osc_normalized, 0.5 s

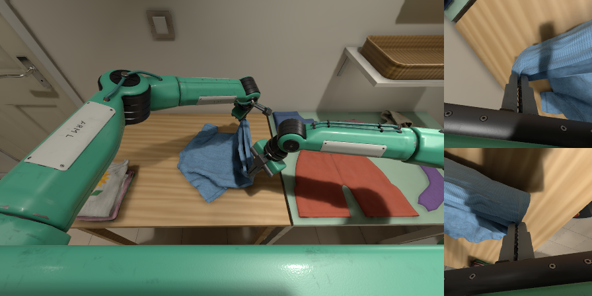R 448 -109 132, -1 38 -92, -84 -51 -20, 2. L 731 -97 128, 38 -4 -93, -69 66 -31, 3. Base. Head 0 53. Camera 131 -2 694, 60 0 -80, 0 -100 0

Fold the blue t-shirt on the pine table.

[0.003, -0.309, -0.371, -0.026, 0.000, 0.001, 0.92, -0.002, -0.316, -0.369, -0.034, -0.006, -0.005, 0.98, 0.000, 0.000, 0.000, 0.000, 0.000]
